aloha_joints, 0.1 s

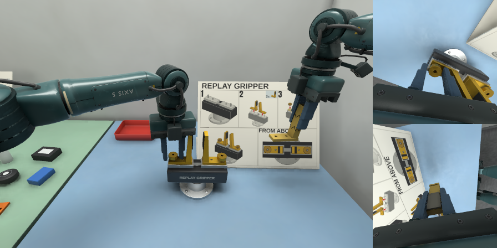R joints 127 41 -118 77 -63 94 -62, 519 -278 1006, 1 1 -100, -100 -5 -1, 23. L joints 102 15 -94 76 -79 92 -107, 512 42 903, 0 2 -100, 21 -98 -2, 33. Torso joints 264. Base. Head 1 29. Camera 120 1 1219, 87 1 -49, 1 -100 0
[1.775, 0.263, -1.648, 1.331, -1.385, 1.610, -1.867, 0.30, 2.219, 0.708, -2.055, 1.343, -1.093, 1.641, -1.082, 0.21, 0.264, 0.000, 0.000, 0.000, 0.010, 0.508]

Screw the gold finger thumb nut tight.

[1.788, 0.262, -1.667, 1.331, -1.370, 1.600, -1.381, 0.30, 2.219, 0.708, -2.055, 1.343, -1.093, 1.641, -1.082, 0.09, 0.264, 0.000, 0.000, 0.000, 0.010, 0.508]
